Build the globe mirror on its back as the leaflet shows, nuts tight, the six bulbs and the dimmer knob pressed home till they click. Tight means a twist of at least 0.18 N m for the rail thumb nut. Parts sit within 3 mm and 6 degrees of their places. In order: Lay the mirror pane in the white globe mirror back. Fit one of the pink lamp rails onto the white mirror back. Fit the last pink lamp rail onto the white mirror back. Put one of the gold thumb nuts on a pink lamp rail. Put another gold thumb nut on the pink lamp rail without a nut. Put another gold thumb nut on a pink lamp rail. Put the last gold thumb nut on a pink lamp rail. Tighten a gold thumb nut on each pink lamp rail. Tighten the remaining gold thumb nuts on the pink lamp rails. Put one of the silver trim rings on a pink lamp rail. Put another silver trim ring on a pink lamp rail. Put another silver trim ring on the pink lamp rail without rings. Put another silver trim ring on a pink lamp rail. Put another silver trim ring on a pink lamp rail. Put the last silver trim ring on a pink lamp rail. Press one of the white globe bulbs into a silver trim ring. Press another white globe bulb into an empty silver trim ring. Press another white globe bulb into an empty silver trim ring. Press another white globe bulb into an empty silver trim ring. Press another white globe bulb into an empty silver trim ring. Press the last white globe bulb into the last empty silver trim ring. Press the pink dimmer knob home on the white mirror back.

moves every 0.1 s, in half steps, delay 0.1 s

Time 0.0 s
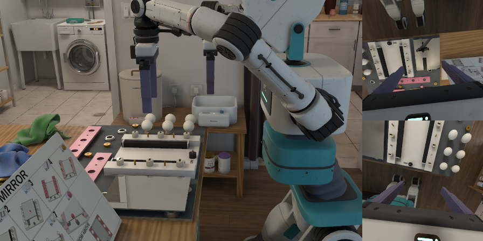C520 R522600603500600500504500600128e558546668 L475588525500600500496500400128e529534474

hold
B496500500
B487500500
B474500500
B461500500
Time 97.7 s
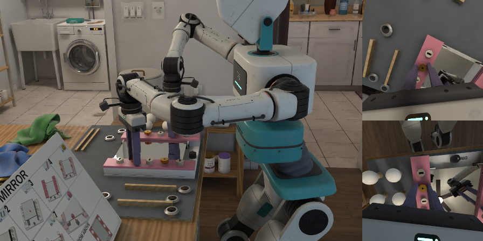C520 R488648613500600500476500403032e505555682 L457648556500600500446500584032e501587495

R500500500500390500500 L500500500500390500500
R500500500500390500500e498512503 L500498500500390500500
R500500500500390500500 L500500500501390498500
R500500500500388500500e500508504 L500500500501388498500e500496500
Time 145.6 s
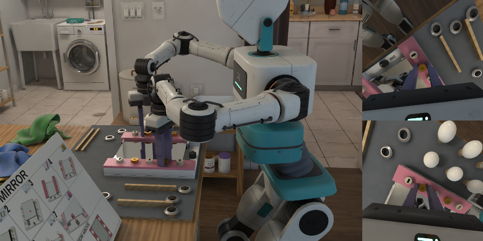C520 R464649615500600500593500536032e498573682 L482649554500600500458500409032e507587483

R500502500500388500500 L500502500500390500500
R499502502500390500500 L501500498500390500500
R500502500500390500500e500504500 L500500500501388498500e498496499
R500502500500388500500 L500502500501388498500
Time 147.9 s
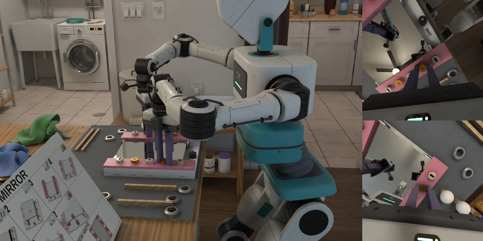C520 R463649616500600500472500596025e498575682 L482649554500600500579500439025e507586483

R500502500500578500500 L497502501500612500500
R500502500500580500500 L497502501500614500500
R500502500500580500500 L497502501500614500500
R500502500500578500500e501490498 L496502502502612501500e500500500
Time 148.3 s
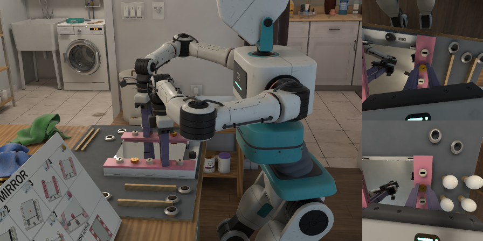C520 R464649615500600500531500595025e498575682 L482649554500600500506500400025e507586483

R500502500500578500500 L496502502502612501500
R499502502500580500500 L496502502502612501500
R499502502500580500500 L496502502502614501500
R499502502500580500500 L496502502502614501500e501500498
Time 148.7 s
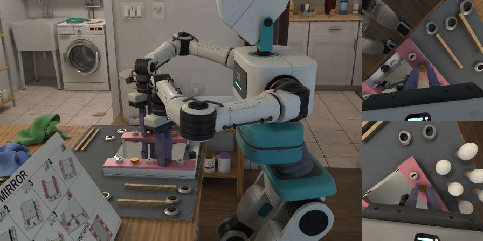C520 R463649615500600500579500561025e498573682 L482649554500600500430500428025e507586483

R499502502500578500500 L496502502502612501500
R501502503500578500500 L496502502500612500500
R501502503500580500500e500490496 L496502502500614500500
R501502503500580500500 L498502503502614501500
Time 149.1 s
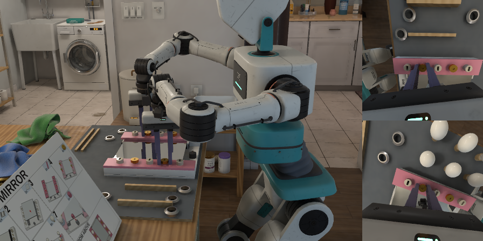C520 R463649615500600500600500505025e498573681 L482649554500600500400500504025e507587483

R502502501500578500500 L498502503502612501500e500500500
R502502501500578500500 L499502502500612500500
R502502501500580500500 L499502502500614500500
R502502501500580500500 L499502502500614500500
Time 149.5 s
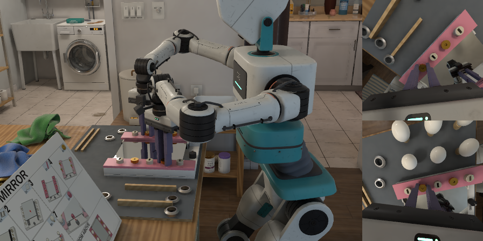C520 R463649615500600500585500448025e498570681 L482649554500600500437500578025e507587483

R502502501500578500500 L499502502500614500500e499502502
R502502501500578500500 L499504502500612500500
R502502501500580500500e502488497 L499504502500612500500
R502502501500580500500 L499504502500614500500e501498498
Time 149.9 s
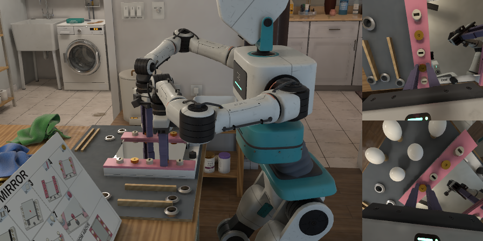C520 R463649615500600500541500409025e498570681 L482649554500600500516500599025e507588483

R502502501500574500510 L499504502500606500510
R502502501501546498507 L499504502500568500507
R503502499501518498500 L498504499500528500500
hold
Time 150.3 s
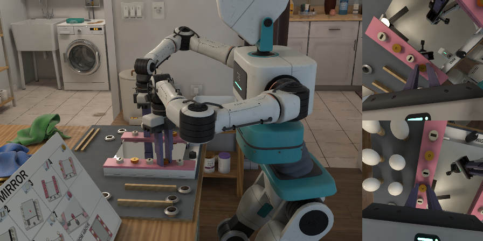C520 R463649616500600501492501400034e499568680 L482649554500600500576500565025e507587483

R499502497500500500500
R500502500 L500504500
hold
hold
hold
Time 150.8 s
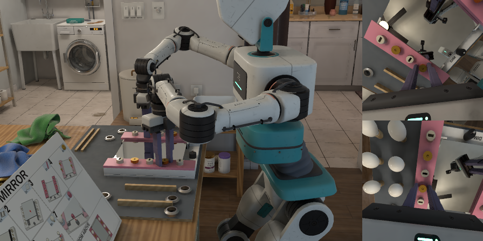C520 R464649616500600500489500401031e499567680 L482649554500600500578500563032e507588483

R500502500500466500500 L500504500500454500500
R500502500500432500500 L500504500500408500500
R500502500500420500500 L500504500500390500500e499496497
R500502500500420500500 L503504499500388500500
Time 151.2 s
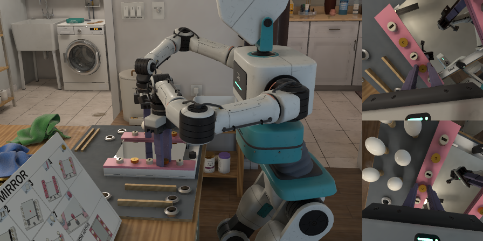C520 R463649615500600500521500402032e499568681 L481649554500600500544500590032e507588483

R502502501500420500500 L503504499500388500500
R499502502500420500500 L497504501500388500500
R497502501501422498500e498502496 L502504501501390498500e500498500
R498502499500422500500 L500504500500390500500
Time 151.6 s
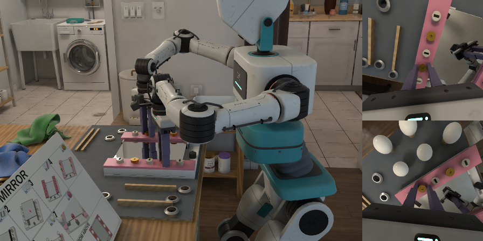C520 R464649616500600500573500432031e499571681 L482649554500600500461500592032e507587483

R498502499500420500500 L502504501501388498500
R500502500500420500500 L501504503501388498500
R500502500500422500500e499508502 L499504502500388500500e500496500
R500502500500422500500 L499504497500388500500
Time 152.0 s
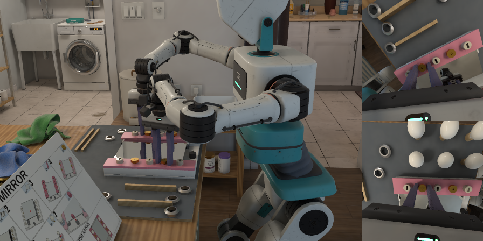C520 R464649615500600500599500485032e498572681 L482649554500600500406500533032e507587483

R499502502500420500500 L502504501500390500500
R498502503500420500500 L501504503500390500500
R497502501500422500500e499500497 L500504504500388500500e498496499
R498502499502422501500 L499504502502388501500
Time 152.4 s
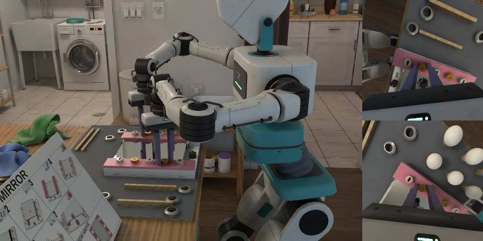C520 R464649616500600499590500544032e498574682 L482649554500600500412500452032e507587483

R497502501502420501500 L497504501502388501500
R500502500500420500500 L497504501500388500500
R499502502500422500500 L500504500501388498500e501498498
R500502500500422500500 L499504502500388500500
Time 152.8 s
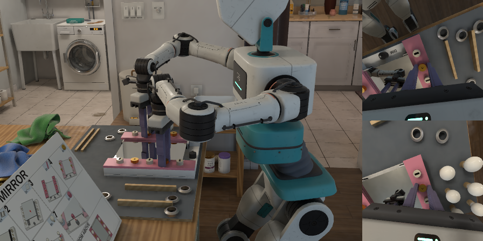C520 R464649615500600500549500587031e498574682 L482649554500600500478500402032e507586483

R497502501500420500500 L500504500501388498500
R497502501500420500500 L503504502501390498500
R499502502500422500500 L502504501500390500500e501494498
R500502500500422500500 L502504501500388500500
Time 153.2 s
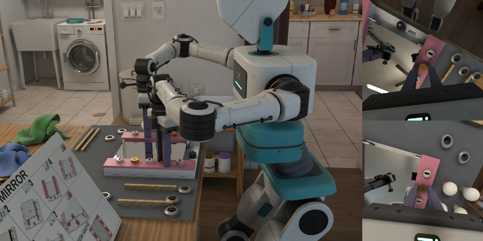C520 R463649615500600500491500600031e498576682 L482649554500600500558500419032e507586483

R500502500500422500500 L502504501501388498500
R500502500500426500488 L501504503503396499488
R500502500500452500500 L498504499500434500500
R498502499500480500500 L500504500500474500500
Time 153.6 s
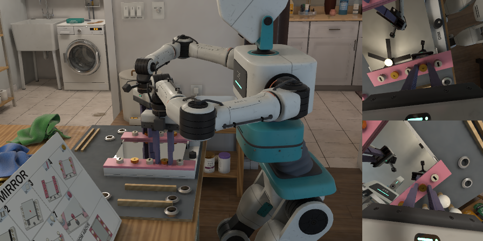C520 R464649616500600500440500580031e498577682 L482649554500600500599500483031e507586483

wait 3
R500502500500500500493
L497504501500500500493
L497504501500500500504
hold
hold
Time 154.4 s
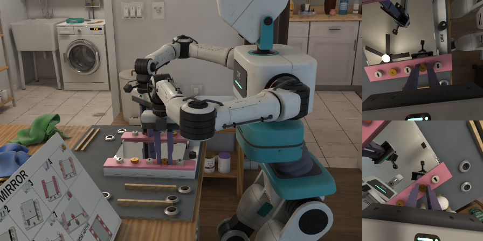C520 R463649616500600500437500577024e498577682 L482649554500600500599500489024e507586483

R500502500500514500500 L497504501500520500500e501496498
R500502500500530500500e501494498 L497504501500540500500
R500502500500534500500 L497504501500546500500
R500502500500534500500 L497504501500546500500
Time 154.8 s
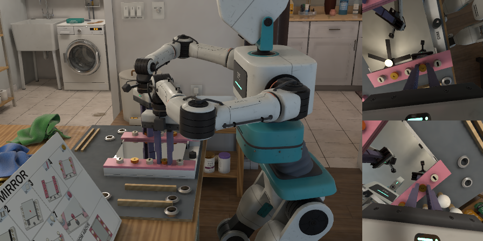C520 R463649616500600500448500586024e498577682 L482649554500600500596500471024e507585483

R500502500500536500500 L497504501500548500500
R500502500500532500504 L497504501500544500504
R500502500500520500500 L497504501500528500500
hold
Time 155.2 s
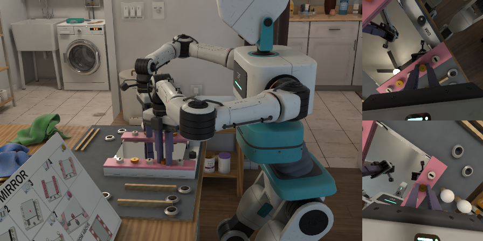C520 R464649616500600500470500595024e498576682 L482649554500600500582500443023e507586483

hold
hold
hold
R500502500500518500500 L497504501500520500500
R500502500500536500500 L497504501500538500500
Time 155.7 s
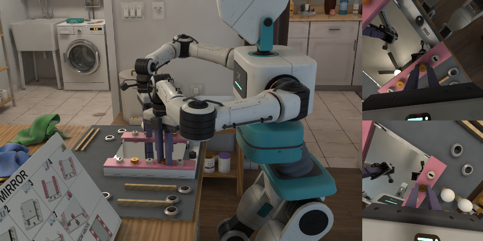C520 R464649616500600500473500596024e498576682 L482649554500600500580500441023e507586483

R498502499500542500500 L497504501500544500500e500498500
R498502499500542500500 L497504501500544500500
R497502501500542500504e501492498 L497504501500546500500
R497502501500540500500 L497504501500542500500
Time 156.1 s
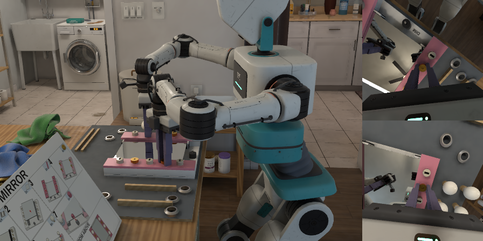C520 R464649616500600500504500600023e498576682 L482649554500600500558500418023e507586483

R497502501500526500500 L497504501500526500500
hold
R497502501500504500500 L497504501500504500500
hold
